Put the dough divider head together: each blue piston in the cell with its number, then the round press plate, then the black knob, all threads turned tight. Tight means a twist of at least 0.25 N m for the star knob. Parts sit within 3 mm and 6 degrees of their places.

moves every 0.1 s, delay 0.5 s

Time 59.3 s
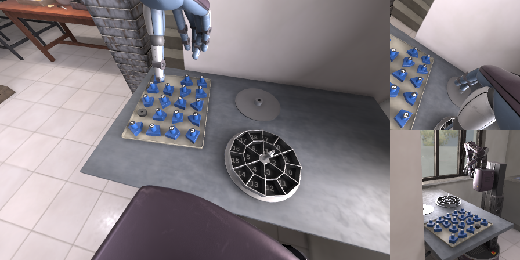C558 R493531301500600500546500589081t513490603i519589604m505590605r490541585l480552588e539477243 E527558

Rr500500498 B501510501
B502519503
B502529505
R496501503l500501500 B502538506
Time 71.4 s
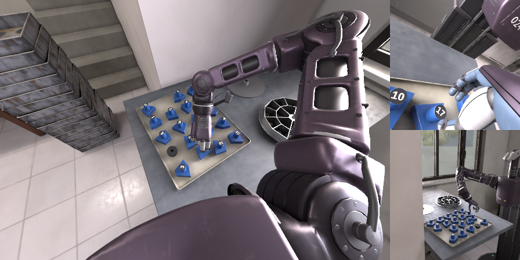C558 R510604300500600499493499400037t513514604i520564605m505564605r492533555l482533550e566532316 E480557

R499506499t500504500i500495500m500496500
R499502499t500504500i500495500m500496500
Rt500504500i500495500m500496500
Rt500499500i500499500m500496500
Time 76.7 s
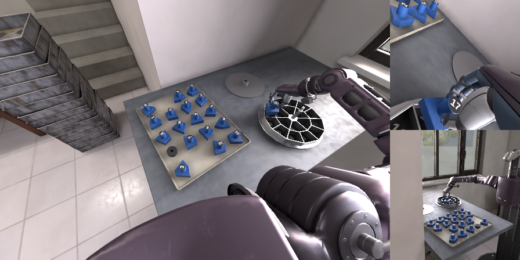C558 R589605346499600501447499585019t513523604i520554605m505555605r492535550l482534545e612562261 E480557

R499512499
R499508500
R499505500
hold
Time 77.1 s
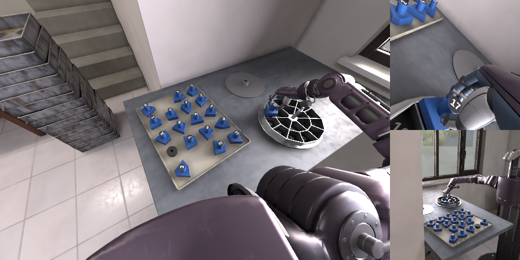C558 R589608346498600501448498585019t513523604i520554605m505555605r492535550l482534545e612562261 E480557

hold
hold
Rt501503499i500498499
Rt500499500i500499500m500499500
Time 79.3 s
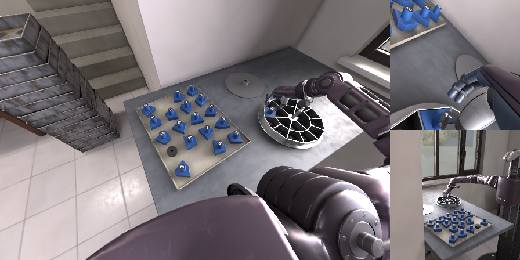C558 R579602345498600501436498577030t513518604i520561605m505561605r492535555l482533550e611560264 E480557

R443500496500464500500e475478546
R442501496500463500500e469482548
R442500496500463500500e463485548
R443500496500464500500e458487546
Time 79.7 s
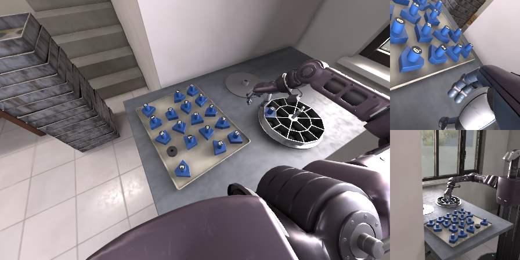C558 R556601343499600501407499538030t513518604i520561605m505561605r492534555l482533550e608551278 E480557

R444500496500464500500e453490543
R444500496500464500500
R447503496500469500500
R453508496500479500500
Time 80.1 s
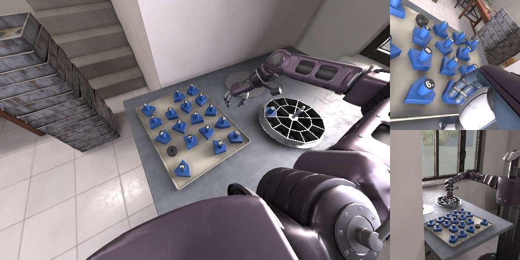C558 R537601342500600500400500494030t513518604i520561605m505561605r492534555l482533550e595543297 E480557

R466511496500489500500
R482511497
R494508498501499500500
hold
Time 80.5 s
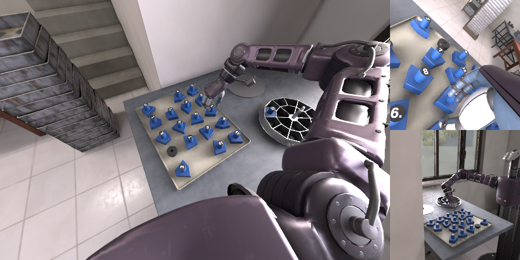C558 R512602341500600500418500442030t513518604i520561605m505561605r492534555l482533550e575540313 E480557

R500501499
hold
hold
hold
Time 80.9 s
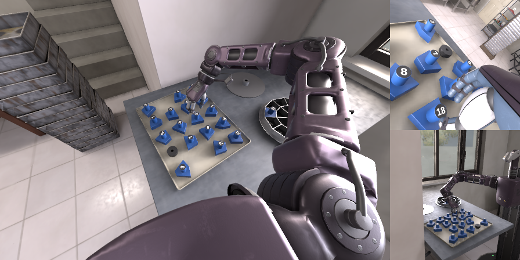C558 R503606340500600500424500434030t513518604i520561605m505561605r492534555l482533550e567543318 E480557

hold
R500499498
hold
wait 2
R500505499e498499501
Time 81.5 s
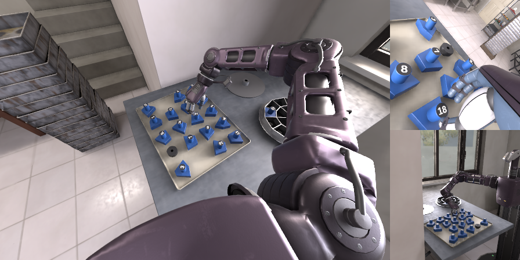C558 R503606340500600500425500434030t513518604i520561605m505561605r492534555l482533550e567543318 E480557

R501512499
R500516499
R500517499t500505500i500494500m500495500
R499514499
R499510499t500505500i500494500m500495500
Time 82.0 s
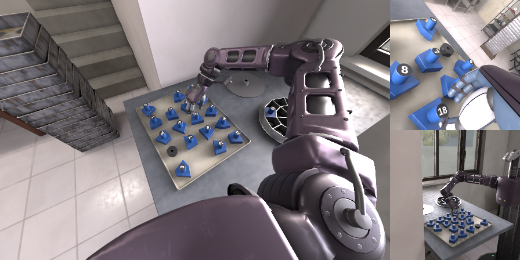C558 R503606340500600500425500434030t513518604i520561605m505561605r492534555l482533550e567543318 E480557

R499505499t500504500i500494500m500495500
Rt500499500i500499500m500495500
Rt500503499i499498499m500499499
Rt501507498i499497499m500499499r500500498l501500498
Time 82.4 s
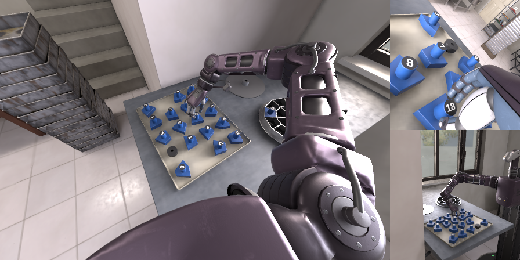C558 R503613340500600500425500434025t513520604i520558606m505558605r492534555l482533550e566546318 E480557

Rt501506499i499498499m500500499
Ri500497499m500498499r500500498
R499498499r500500498l500500498
R499488499m500498500
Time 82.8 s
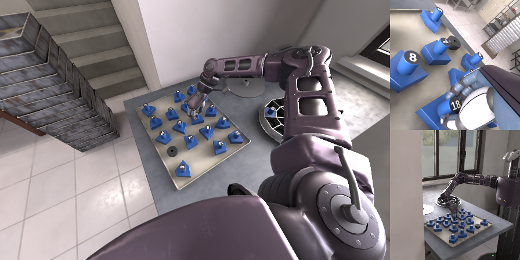C558 R503615340500600500425500434019t513522604i520554605m505554605r492534555l482533550e566547319 E480557

R501474500
R511459501500503500500e515480492
R522453502500507500500t500506498r500501499l500501499e525478486
R533462504500519500500i499496499e537483478
R539478506500529500500t500507499m500497499r500501499e544493472
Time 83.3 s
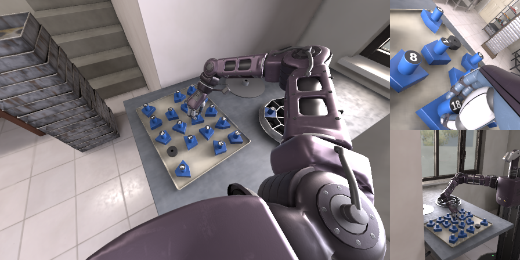C558 R503614340500600500425500434019t513523605i521554605m505555605r492534552l482533547e566546318 E480557

R542490506499535500500t501506499r500500499e545498468
R540495506499537500500l500500499
R538498506500537500500
R538499506500537500500
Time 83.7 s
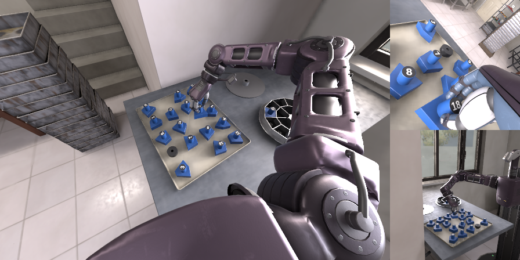C558 R509599341500600501420501440019t513523604i521554605m505555605r492534551l482533546e576539313 E480557

R539500506500537500500
R539499506500536500500
R538499506500536500500
R538499506500536499500
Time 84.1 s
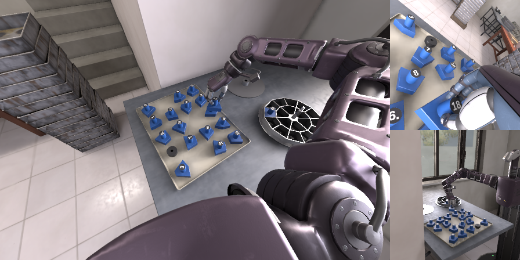C558 R527595344500600500400500491018t513523604i520554605m505554605r492535550l482534545e592539300 E480557

R538499507500537499500
R539499507500537500500
R539499506500537500500
R539500506500537499500
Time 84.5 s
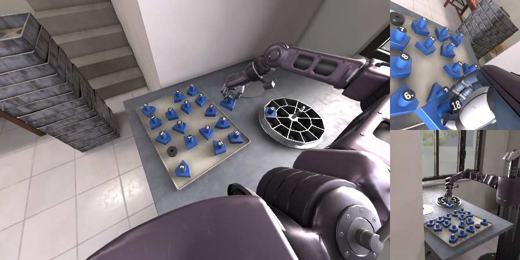C558 R542595347500600500406500535018t513523604i520554605m505554605r492535550l482534545e603546286 E480557

R538500507500537499500
R538499507500537499500
R539499507500537499500
R539500507500537499500
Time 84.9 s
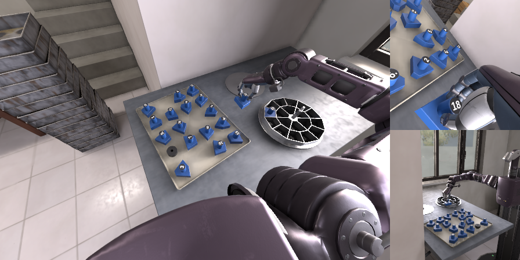C558 R558595349499600500436500577018t513523604i520554605m505554605r492535550l482534545e609552275 E480557

R540501507500537499500
R541503507500535499500
R537512507500526499500
R529520506500515500500e499502501
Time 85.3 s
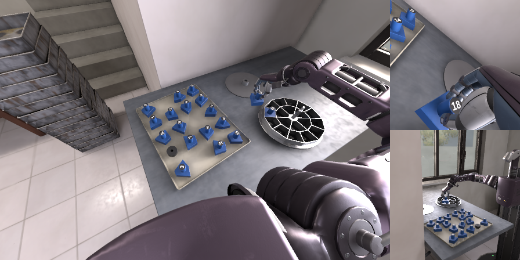C558 R576595353500600500489500599018t513523604i520554605m505554605r492535550l482534545e610555270 E480557

R517521503e499504502
R506515501
R500508499
R498502499500500499500
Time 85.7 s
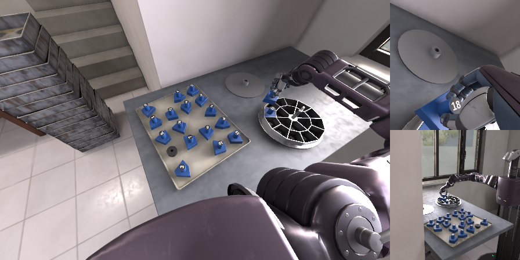C558 R590596355500600500531500595018t513523604i520554605m505554605r492535550l482534545e610554270 E480557

hold
R499499500
hold
R499501500499500499500
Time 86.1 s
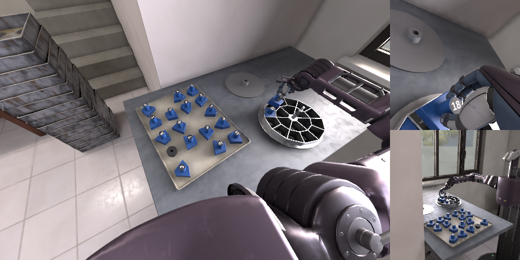C558 R597604356499600500539500592018t513523604i520554605m505554605r492535550l482534545e610555270 E480557

R499504501498499498500
R500506502497499498500
R499507501498499499500
R499509500
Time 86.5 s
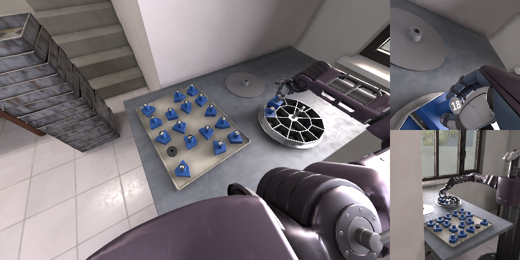C558 R597604356500600500539500592018t513523604i520554605m505554605r492535550l482534545e610555270 E480557

R499512499
R499513499
R499513499
R499510500
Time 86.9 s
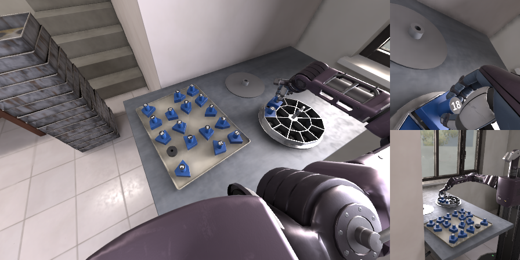C558 R597606357502600497538502592018t513523604i520554605m505554605r492535550l482534545e610554272 E480557

R499506500
hold
R500501500
R500501500
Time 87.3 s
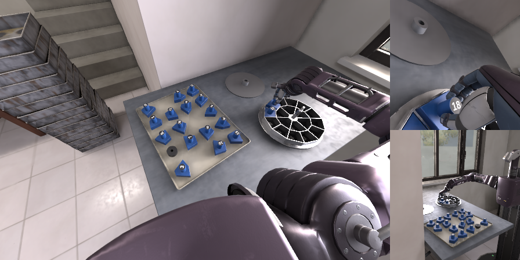C558 R597611357502600497538502593018t513523604i520554605m505554605r492535550l482534545e609554273 E480557

Rt499507499i500498500
hold
Rt500505499m500499499
Rt500502500i500499500m500499500
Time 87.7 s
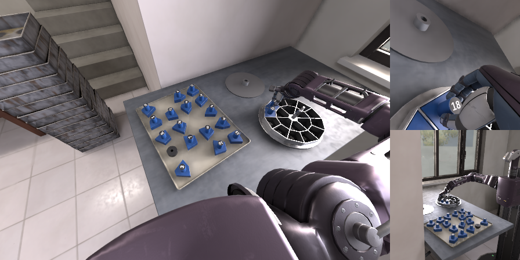C558 R597613357502600497538502593018t513522605i521554606m505553605r492535550l482534545e609554274 E480557

Rt500499500i500501500m500501500
Rt500497499i500503499m500503500
Rt500495499i500505499m500506500
Rt500496500
Rt500498500i500504500r500500501l500500501
Rm500502500r500499503l500499502
Rt500501500i499501500r500499504
Rr500500504l501499502
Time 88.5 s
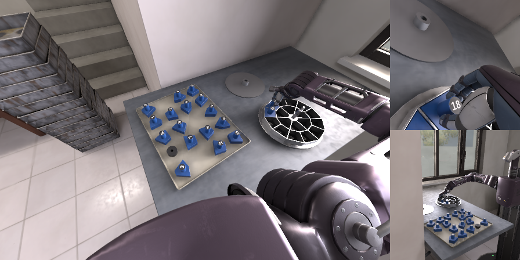C558 R597614357502600497538502593025t513519604i521556605m505557605r492535550l482534545e609554273 E480557

R499497500r500500502l501499502
R499488499r500500501l500500501
R495478498500499500500l500500501
R480472495500495500500
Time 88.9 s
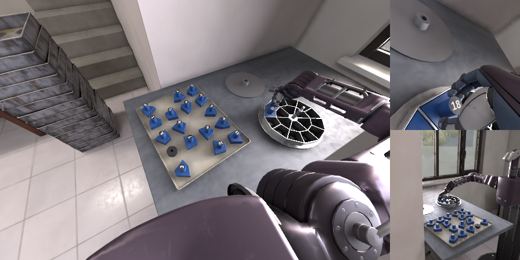C558 R597614357502600497538502593030t513517604i521560605m505560605r492534552l482533546e609554273 E480557

R464472491500488500500l500500501
R454481488500478501500
R451492487500470501500
R450498487500466501500l500501501
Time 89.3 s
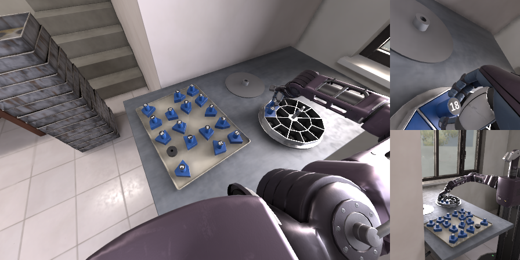C558 R596609356502600497537502593030t513518604i520560605m505561605r492534555l482532548e609554272 E480557

R449500487499465502500
R446500486499464502500
R444500486500464502500
R440500485500465501500
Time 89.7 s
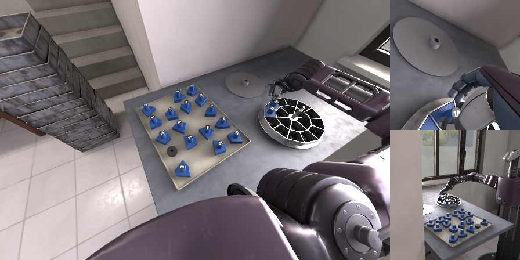C558 R583602353502600498517502599030t513518604i520560605m505561605r492534555l482532549e610554271 E480557

R438500484500465501500
R436501483500467501500
R435500483500469502500
R434500483500472502500e475483538
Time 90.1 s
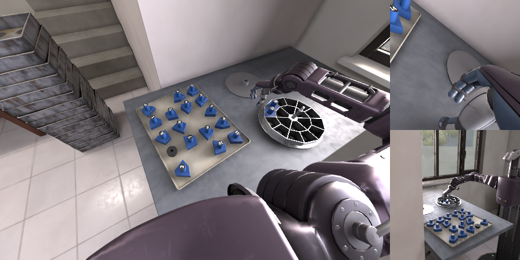C558 R562601348502600499469502595030t513518604i520560605m505561605r492534555l482533550e609552274 E480557

R434500483500474501500e469480542
R434500483500478501500
R435501483500482501500
R435500483500487501500
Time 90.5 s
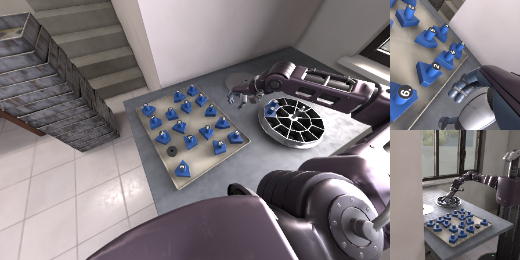C558 R535601341501600500426501567030t513518604i520560605m505561605r492534555l482533550e604548285 E480557

R437501483500491501500
R446506485500495501500e456495529
R459510488
R476512493500499500500
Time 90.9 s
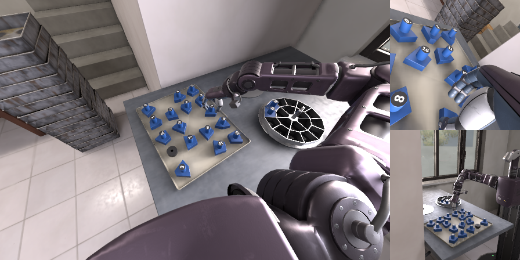C558 R509601335501600500409501541030t513518604i520560605m505561605r492534555l482533550e590541302 E480557

R490510496
R497507498
hold
hold
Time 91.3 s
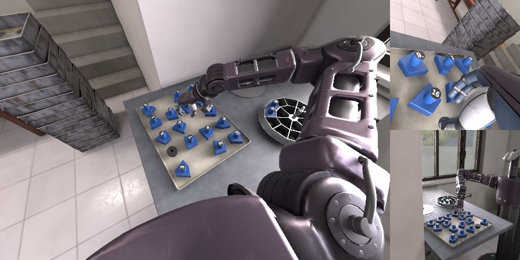C558 R489603330500600500406500533030t513518604i520560605m505561605r492534555l482533550e573539315 E480557

hold
R500505500
R501511500
R500516500
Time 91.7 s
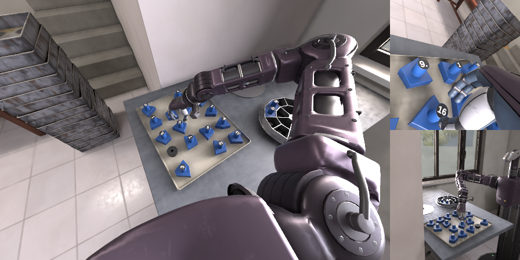C558 R485606328500600500405500532030t513518604i520560605m505561605r492534555l482533550e570541316 E480557

R500518499t500505500i500496500m500495500
R499515499
R499510499t500505500m500495500
R499505499t500504500i500497500m500495500
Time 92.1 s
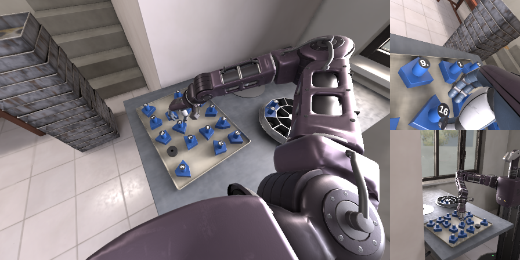C558 R485608328500600500405500532030t513518604i520560605m505561605r492534555l482533550e570542317 E480557

Rt500501500i500497500m500495500
Rt500499500i500499501m500501500
Rt500505499i499500500m500499499l500500499
Rt500508498i500500499m500498499r499500498l500500498
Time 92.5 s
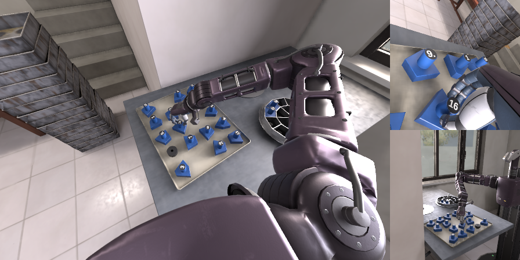C558 R485614328500600500405500532021t513522604i520557605m505556605r492534555l482533550e569546317 E480557

Ri500498499m500497499
R500498500m500496499r500500497l501500498
R499488499t500505499l501500498
R501476499r500500498
R509462499500501500500r500501498l500500498
R521453500500502500500e526474483
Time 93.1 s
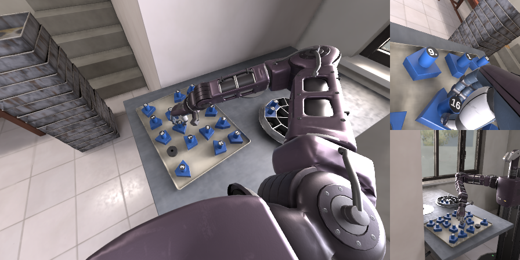C558 R485615328500600500405500532019t513524604i520556605m505555605r491534553l482533549e569546317 E480557

R539460501500507500500e540482473
R555475501500513500500e551497463
R564489501499517500500e556512455
R566496501500518500500e553518449
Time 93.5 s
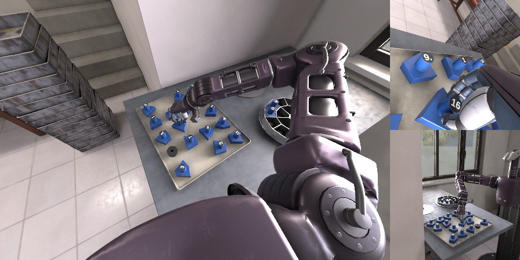C558 R488604329500600500406500533019t513524604i520556605m506554605r492534551l482533546e572542315 E480557

R566499501500519500500
R566500501500519499500
R567500502499520499500
R567500502499520499500
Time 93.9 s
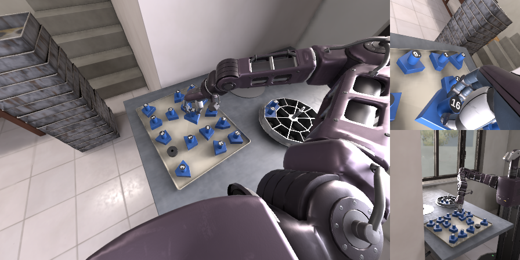C558 R506595329500600500412500547019t513524604i520556605m506554605r492534550l482533545e590539302 E480557

R567500502500520499500
R567500502500520499500
R567500502500519499500e507523454
R567501503500519499500e503520461
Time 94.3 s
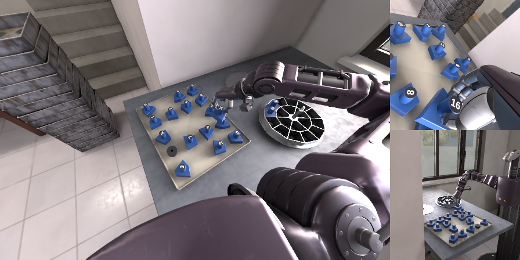C558 R533595330499600500427499568019t513524604i520556605m505554605r492534550l482533545e607550279 E480557

R567502503500518499500e500516469
R565505502499517499500e499512475
R551513502499512499500
R535521501500506499500
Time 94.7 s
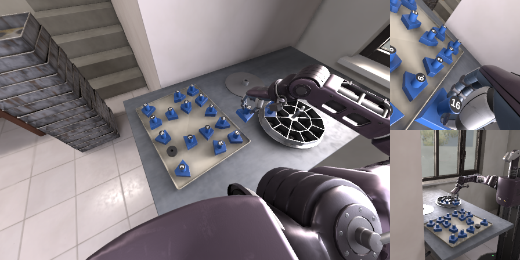C558 R560595331499600500448499585019t513524604i520556605m506554605r492534550l482533545e612560259 E480557

R518521501
R506515500
R500507500
R499502500
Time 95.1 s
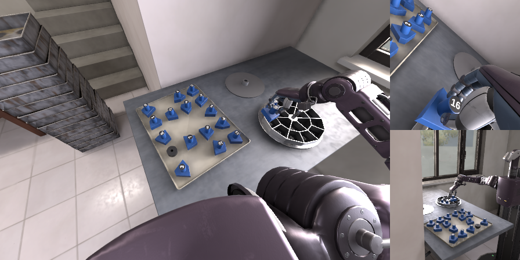C558 R584598332499600500467500594019t513524604i520556605m506554605r492534550l482533545e612566248 E480557

hold
hold
Rt501506499r500501499l500501499
hold
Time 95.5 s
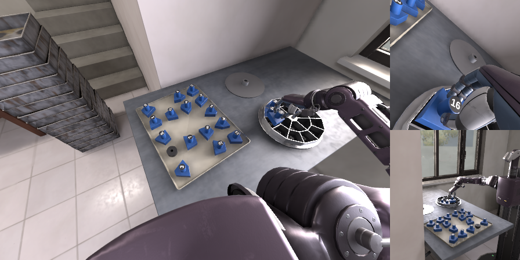C558 R589604332500600500468500595019t513524604i520556605m506554605r492534550l482533545e612567246 E480557

R498500501
R498500502
hold
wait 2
R499501499500500499500
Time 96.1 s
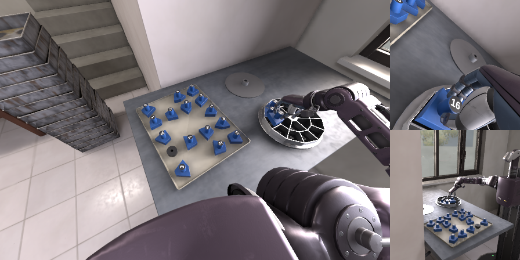C558 R589604332500600500469500595019t513524605i520556605m505554605r492535549l482534545e612566246 E480557

R499504499500499498500
R499507499
R499508500
R499511500e499505500
R499513500
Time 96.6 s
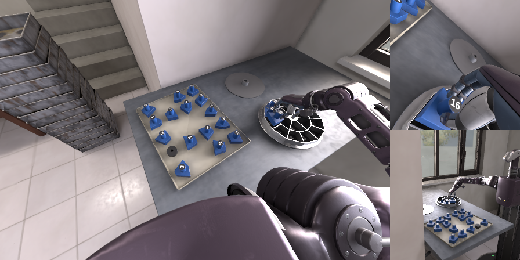C558 R589604333500600500469500595019t513524605i520556605m505554605r492535549l482534545e612566246 E480557

R499513500
R499511500
R499508500
R499505500
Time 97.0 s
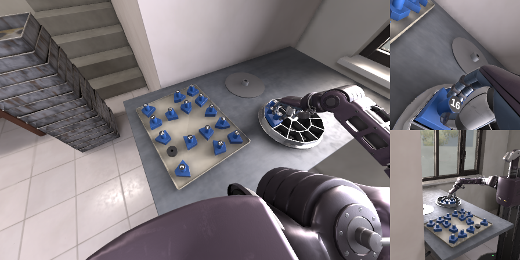C558 R589608332501600500468500595019t513524605i520556605m506554605r492535549l482534545e612567246 E480557

hold
hold
Rt500504499m500498499
Rt500501500i500499500m500499500
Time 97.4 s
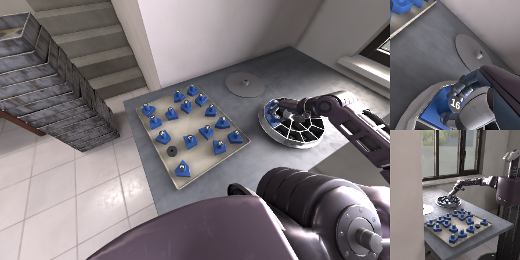C558 R589612332501600500468501595019t513524605i520556605m505554605r492535549l482534545e612567246 E480557

Rt500499500i500501500m500501500
Rt500497500i500503500m500503500
Rt500495500i500505500m500505500
hold
Ri500501500m500503500r500499502l500499502
Rr500498503l500499503
Rr500498503l500499503
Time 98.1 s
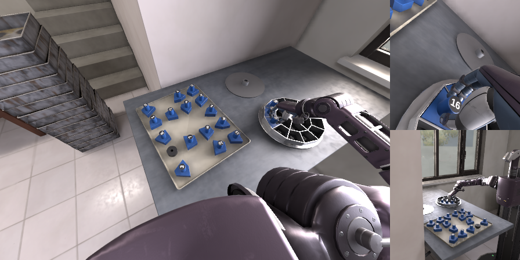C558 R589613332501600500468500595023t513521605i520558605m506556605r492535549l482534545e612567246 E480557

Rt499500500r500499503l500500503
R498497500l501499502
R498487500i500501500l500500501
R494477501500499499500r500500501l500500501
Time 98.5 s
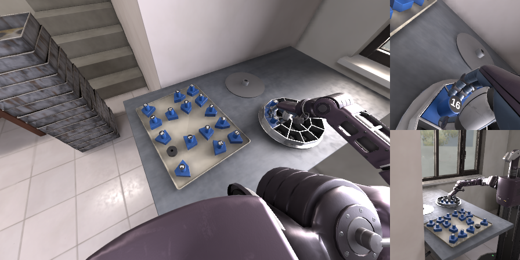C558 R589613332501600500468500595029t513518605i520560605m506560605r492534552l482533547e612567246 E480557

R477472506500494500500l500500501e501494514
R458474511500488500500r500501501e501490526
R444483515499478500500e500485538
R438494517499470500500
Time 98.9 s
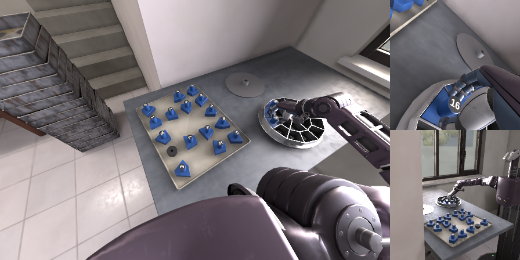C558 R589611332501600500468500595029t512518605i520560605m506560605r492533554l482533549e612567246 E480557

R435499518499465501500
R436500517500464501500
R435499517500463501500
R434500517500463501500
